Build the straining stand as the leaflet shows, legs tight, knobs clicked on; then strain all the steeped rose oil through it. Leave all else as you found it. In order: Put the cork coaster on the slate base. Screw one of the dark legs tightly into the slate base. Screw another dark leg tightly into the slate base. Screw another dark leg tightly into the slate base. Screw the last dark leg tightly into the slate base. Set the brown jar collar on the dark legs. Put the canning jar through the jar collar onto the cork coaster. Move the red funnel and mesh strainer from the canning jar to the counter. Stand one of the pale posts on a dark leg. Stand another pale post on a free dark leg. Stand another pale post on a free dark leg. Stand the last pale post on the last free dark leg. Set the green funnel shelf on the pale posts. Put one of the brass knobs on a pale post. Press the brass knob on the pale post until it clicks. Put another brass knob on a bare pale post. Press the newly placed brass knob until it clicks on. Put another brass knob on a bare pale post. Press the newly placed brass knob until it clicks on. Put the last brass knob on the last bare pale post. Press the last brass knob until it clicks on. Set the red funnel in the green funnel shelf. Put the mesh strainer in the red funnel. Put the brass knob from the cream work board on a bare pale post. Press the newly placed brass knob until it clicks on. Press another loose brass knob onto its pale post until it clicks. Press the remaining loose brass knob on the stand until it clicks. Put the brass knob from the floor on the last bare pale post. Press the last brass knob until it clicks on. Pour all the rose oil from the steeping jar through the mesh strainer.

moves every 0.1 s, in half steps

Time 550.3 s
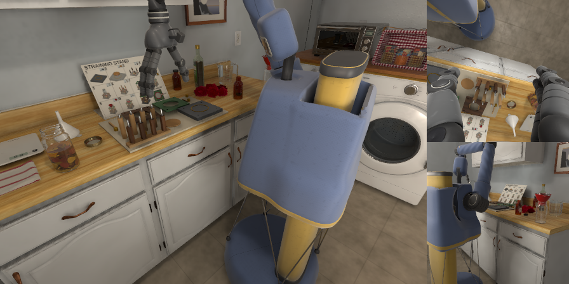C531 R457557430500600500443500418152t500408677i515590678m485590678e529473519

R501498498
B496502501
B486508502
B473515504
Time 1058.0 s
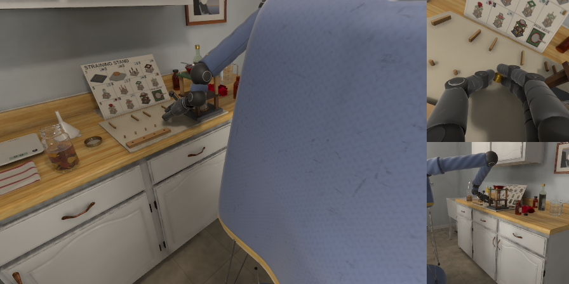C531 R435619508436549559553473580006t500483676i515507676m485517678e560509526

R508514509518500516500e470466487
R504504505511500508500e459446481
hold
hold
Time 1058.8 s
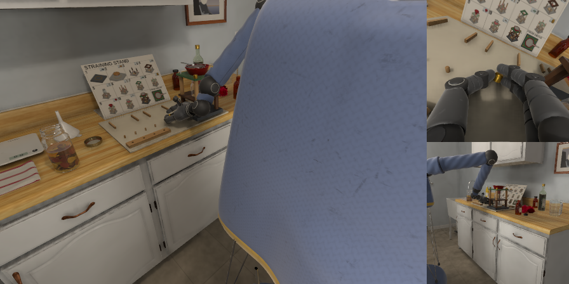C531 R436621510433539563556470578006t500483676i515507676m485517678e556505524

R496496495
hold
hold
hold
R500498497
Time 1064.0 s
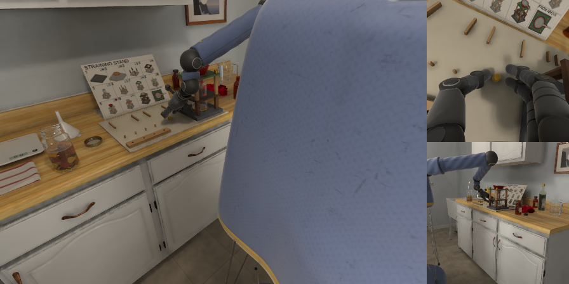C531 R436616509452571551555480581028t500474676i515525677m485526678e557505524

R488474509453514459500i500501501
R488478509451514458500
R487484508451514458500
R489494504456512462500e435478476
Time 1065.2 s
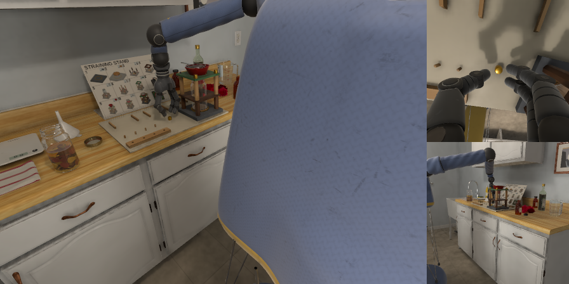C531 R435616511500600504563497578030t500473676i515526678m485526678e539497517

hold
R500498497
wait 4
R502498497
hold
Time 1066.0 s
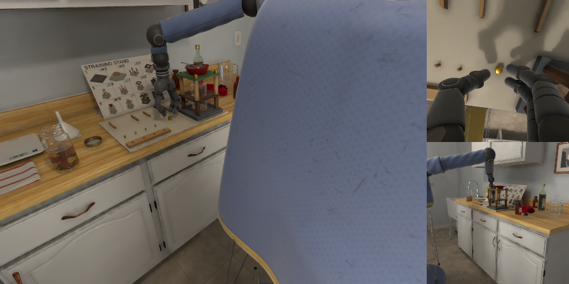C531 R435616511500600504562497578030t500473676i515526678m485526678e539497517

hold
hold
R500500497
R500504497
R502508497
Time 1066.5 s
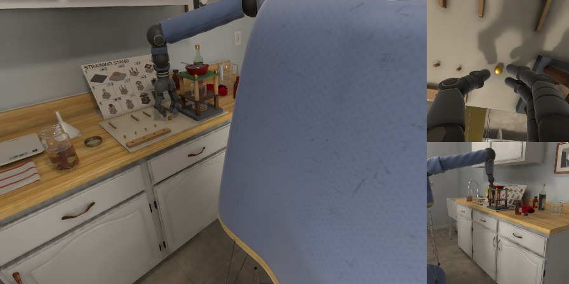C531 R435617511500600504562497578030t500473676i515526678m485526678e539497517

R502508497
R501508496
R500508497
R500510497
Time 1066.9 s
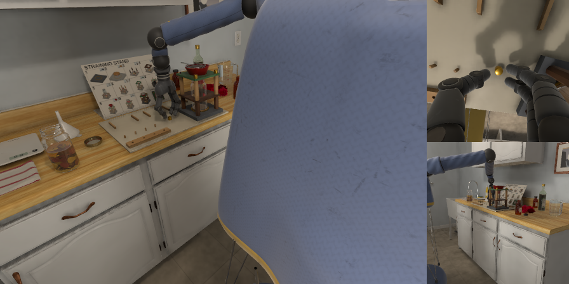C531 R435619511500600504562497578030t500473676i515526678m485526678e538499518

R500510497
R500508497
R500508497
R500510497
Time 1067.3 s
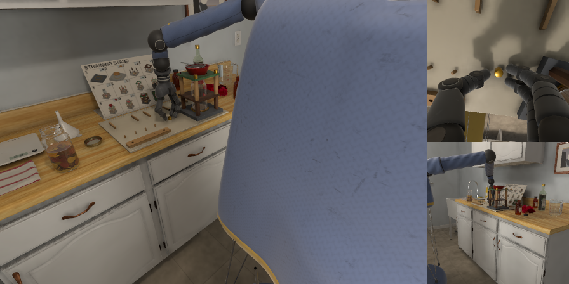C531 R435622511500600504562497578030t500473676i515526678m485526678e538500518

R501510496
R501508496
R501496498
R501496498t500499501
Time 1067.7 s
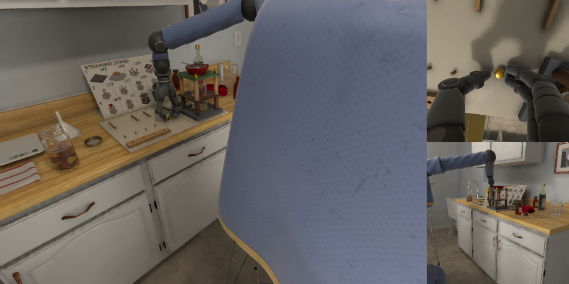C531 R435623511500600504563497578030t500473676i515526678m485526678e538501518

hold
hold
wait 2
Rt500504501i500494500m500495500
Rt500504500
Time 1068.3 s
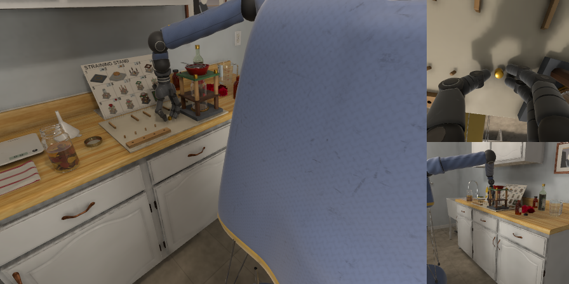C531 R435623511500600504562497578029t500474677i515525678m485525678e538501518

R501496496t500505500i500494500m500495500
Rt500506500i500494500m500495500
Rt500505500i500494500m500495500
Rt500505500i500494500m500495500
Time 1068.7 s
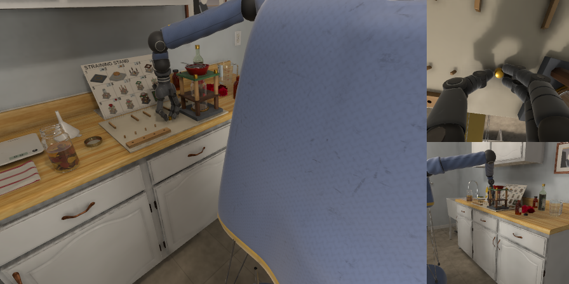C531 R435623511500600504562497578016t500480677i515518679m485519678e538501518

Rt500506500i500494500m500495500
Rt500501500i500499500m500495500
Rm500495500
Ri500499499m500495500
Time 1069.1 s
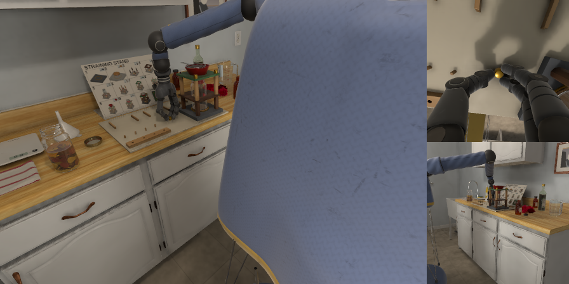C531 R435623511500600504562497578011t500481677i515516679m485514678e538501518

Rm500494500
Rt500503499i500497499m500499499
Rt500509497i500493498m500496498
R500498497t500514495i500489496m500493496
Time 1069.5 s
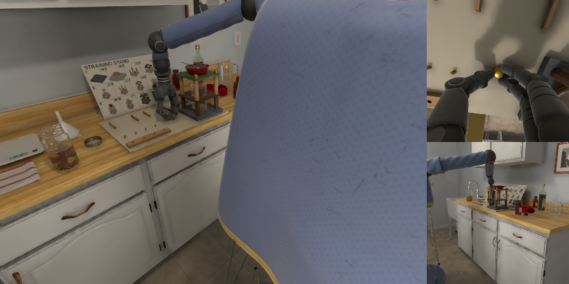C531 R435623511500600504562497578009t500482677i515515679m485511678e538501518

Rt500515494i500488495m500491496
hold
Ri500487495m500491497
hold
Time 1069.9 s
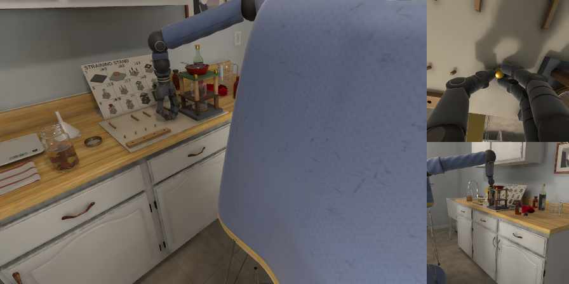C531 R435623511500600504562497578005t500484676i515515678m485510677e538501518

Rm500492497
R500490497500502500500
R500474497500508500500
R500452497500518500500e497460488
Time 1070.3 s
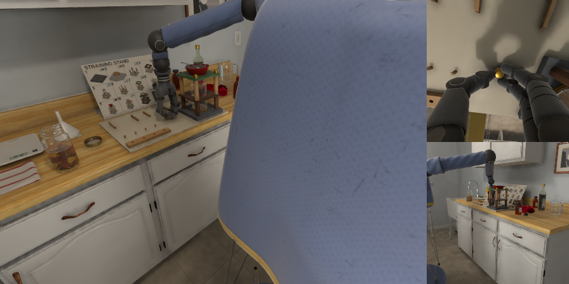C531 R435621511500600504564497577005t500484676i515515678m485509678e538500518

R500426497500540500500e494440481
R498402499500560500500e496426475
R500388500498578499500e502426474
R500382503498586499500e502416467
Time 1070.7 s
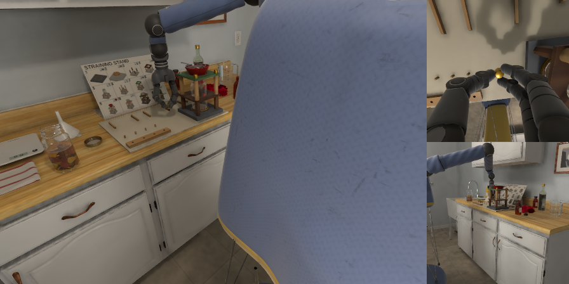C531 R435603511502600503589497546005t500484676i515515678m485509678e539485513

R501380506498590499500e505410461
R504382508498590499500e507414460
R504386511498590499500e509428464
R506392515498590499500e508432463
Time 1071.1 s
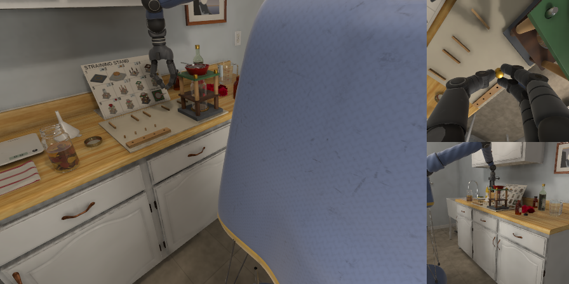C531 R436579513502600500599498483005t500484676i515515678m485509678e542467506

R509400524498590499500e510448470
R514414535500590500500e514456475
R523440552497590500500e517478490
R531464566497586500500e521502508
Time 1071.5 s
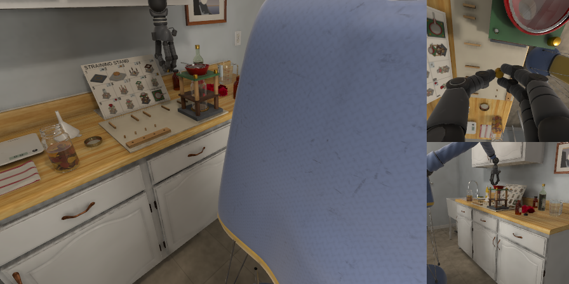C531 R439562521501600498568498427005t500484676i515515678m485509678e546457500

R538488566498582499500e525508514
R539502555500574500500e526508515
R535508539500562500500e528516519
R531510528500548500500
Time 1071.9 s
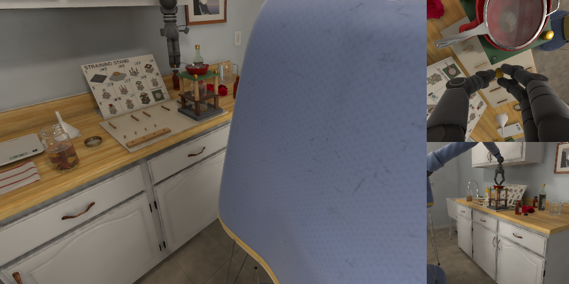C531 R446562534499600496521496402005t500484676i515515678m485509678e553458504

R524510518500534500500
R517508510500524500500
R508502503
hold
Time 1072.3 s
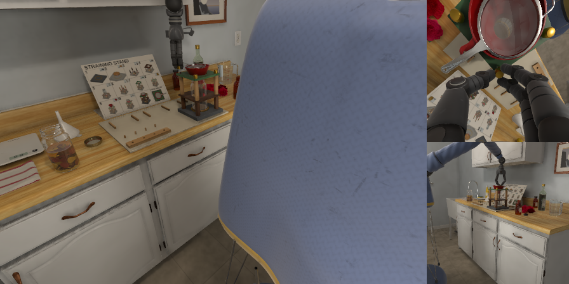C531 R450564537498600496502496400005t500484676i515515678m485509678e557461507

hold
R501496496
hold
hold
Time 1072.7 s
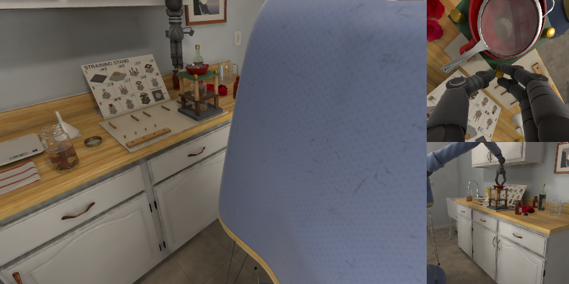C531 R450564537498600496503496400005t500484676i515515678m485509678e557461507

hold
hold
hold
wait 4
R500500497500502497500
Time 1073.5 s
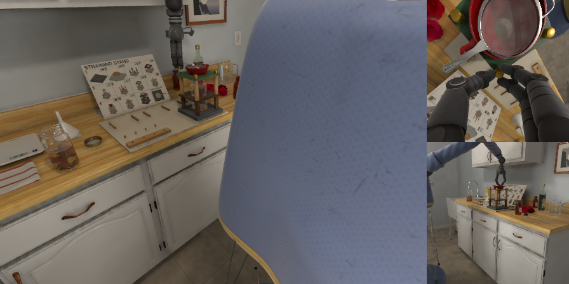C531 R450564537499600496503496400005t500484676i515515678m485509678e557461507

R501504498500502493500
R501508496500500490500
R501508496499500492500
R501506496499500494500
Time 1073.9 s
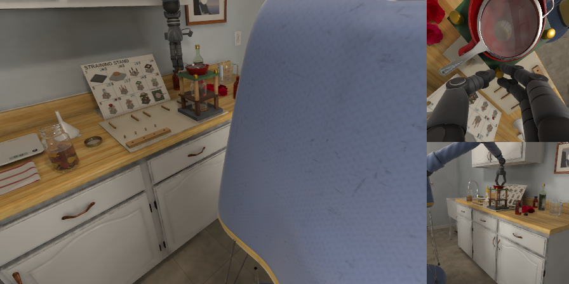C531 R450566537504600495501495400005t500484676i515515678m485509678e552461505

R502506497i500486495
R501508496
R501510496
R500510497
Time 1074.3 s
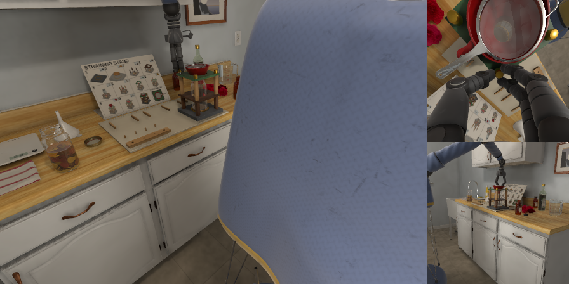C531 R451568537505600495502495400005t500484676i515514679m485509678e551462506

R500508497
R500508497
R501506496
R501496496
